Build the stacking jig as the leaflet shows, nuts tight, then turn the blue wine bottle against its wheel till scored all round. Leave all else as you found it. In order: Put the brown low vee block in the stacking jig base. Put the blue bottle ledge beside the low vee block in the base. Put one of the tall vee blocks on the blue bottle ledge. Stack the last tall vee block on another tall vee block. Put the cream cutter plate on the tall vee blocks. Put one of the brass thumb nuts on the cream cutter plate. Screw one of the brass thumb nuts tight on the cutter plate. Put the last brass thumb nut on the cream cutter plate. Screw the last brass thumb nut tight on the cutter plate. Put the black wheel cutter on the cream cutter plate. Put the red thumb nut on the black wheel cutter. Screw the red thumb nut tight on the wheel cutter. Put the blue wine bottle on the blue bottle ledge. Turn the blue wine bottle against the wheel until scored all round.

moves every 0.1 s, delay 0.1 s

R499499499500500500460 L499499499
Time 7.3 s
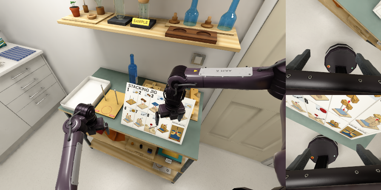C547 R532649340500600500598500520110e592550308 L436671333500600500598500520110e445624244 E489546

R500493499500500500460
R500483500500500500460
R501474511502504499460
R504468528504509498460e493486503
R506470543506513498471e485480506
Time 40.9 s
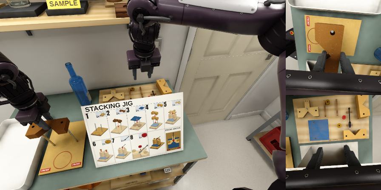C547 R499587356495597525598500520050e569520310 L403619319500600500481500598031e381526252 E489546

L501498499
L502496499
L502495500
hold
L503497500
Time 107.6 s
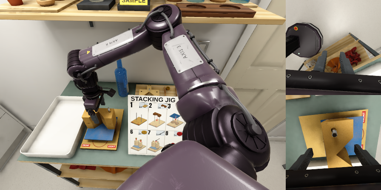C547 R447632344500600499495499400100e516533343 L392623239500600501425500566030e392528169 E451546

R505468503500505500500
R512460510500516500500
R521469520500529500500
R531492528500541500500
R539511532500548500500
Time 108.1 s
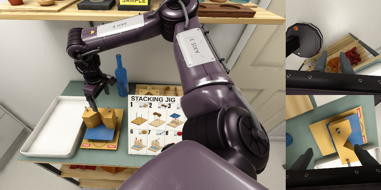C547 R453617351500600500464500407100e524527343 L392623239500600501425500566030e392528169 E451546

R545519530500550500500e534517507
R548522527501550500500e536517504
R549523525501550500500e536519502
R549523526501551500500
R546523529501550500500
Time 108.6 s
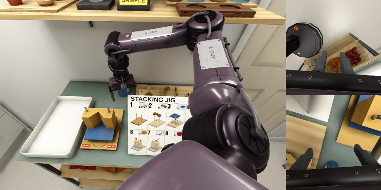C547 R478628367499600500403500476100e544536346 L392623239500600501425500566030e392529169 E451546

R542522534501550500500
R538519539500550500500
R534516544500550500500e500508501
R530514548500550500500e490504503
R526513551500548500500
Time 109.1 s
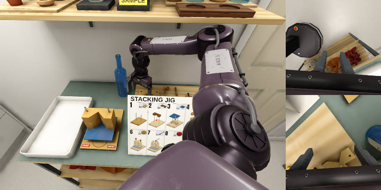C547 R499640389500600500425500567100e555545345 L392623239500600501425500566030e392528169 E451546

R522511552500546500500
R519512548501542500500
R516516540501535500500
R513518531500528500500e451525502
R506517517500516500500
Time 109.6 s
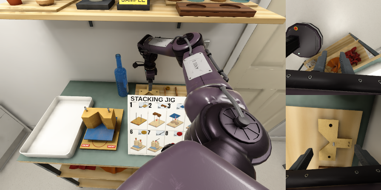C547 R510648414500600499495501600100e538552348 L392623239500600501425500566030e392528168 E451546

R500515505501505500500
R500509498
hold
hold
hold
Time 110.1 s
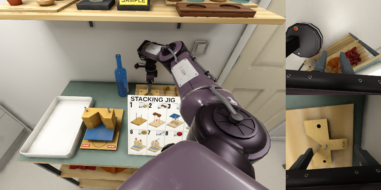C547 R511654418500600500504500600100e529559348 L392623239500600501425500566030e392528168 E451546

hold
hold
R500499497
R499499496
hold
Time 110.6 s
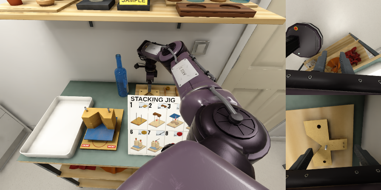C547 R511654418500600500504500600100e529559348 L392623239500600501425500566030e392528168 E451546

hold
hold
R501503497
R501508497500501500500
R500514497
R500516498501500501500
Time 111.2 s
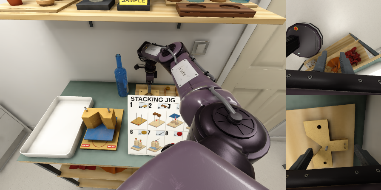C547 R511656418500600500504500600100e528560348 L392623239500600501425500566030e392528168 E451546

R501514498
R501509498
R500503497
hold
hold
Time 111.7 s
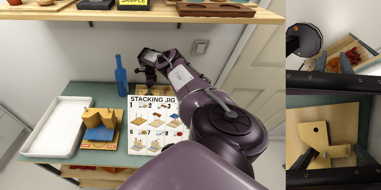C547 R511663418499600500504500600100e526565347 L392623239500600501425500566030e392528168 E451546

hold
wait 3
R502498497
hold
hold
hold
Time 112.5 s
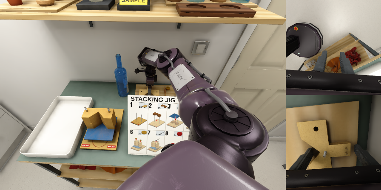C547 R511662418499600500505500600100e527565347 L392623239500600501425500566030e392528168 E451546

R500499498500500500468
hold
hold
hold
hold
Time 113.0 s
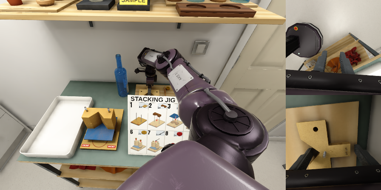C547 R511663418499600500504500600094e526565347 L392623239500600501425500566030e392528168 E451546

hold
hold
hold
R500491497
R500480497
R497468492501501500500
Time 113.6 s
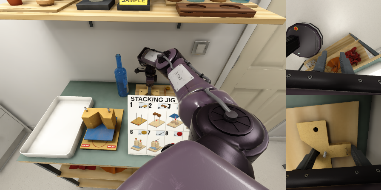C547 R511661418499600500504500600079e527564347 L392623239500600501425500566030e392528168 E451546

R489458482502501500500
R479459472504500499500
R470471463505499499500
R465481458506499500500
R462484456507500500500
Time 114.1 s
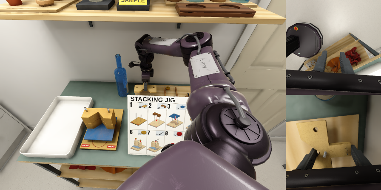C547 R502644408500600507505493600079e545550347 L392623239500600501425500566030e392528168 E451546

R462483456506500500500
R463481456505500500500e493492501
R462478457503500500500e485489502
R462475458e476486503
R462473459498500500500e469479502
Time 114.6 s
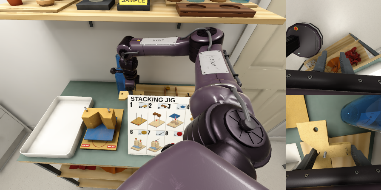C547 R482634384500598518505482598079e548546346 L392623239500600501425500566030e392528169 E451546

R462470461495500500500e465469499
R464468463493500500500e464465495
R464466463492500500500e464465491
R463469463492499501500e464474490
R462476462492499501500e463479489
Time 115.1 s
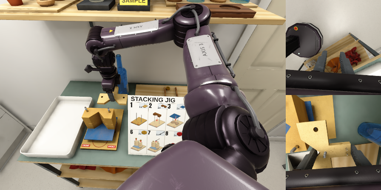C547 R461618364500600509505491599079e532531345 L392624239500600501425500566030e392528169 E451546

R468489466494500500500e467488491
R480504478497500500500e477499496
R492511489
R499506498
R502501500
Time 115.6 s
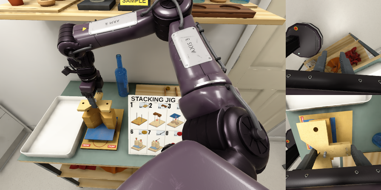C547 R447615350500600501504499600079e519526342 L392624239500600501425500566030e393528169 E451546

hold
hold
hold
hold
R501500501
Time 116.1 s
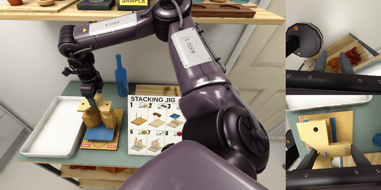C547 R447615350500600501504499600079e519526342 L392624239500600501425500566030e392528169 E451546

hold
hold
hold
R501505500499501500500
R501510501
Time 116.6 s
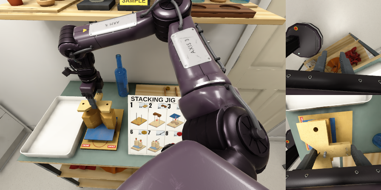C547 R447615350500600501504499600079e519526342 L392624239500600501425500566030e392528169 E451546

R502508501
R502504500500500501500
hold
R501501500
R500501500
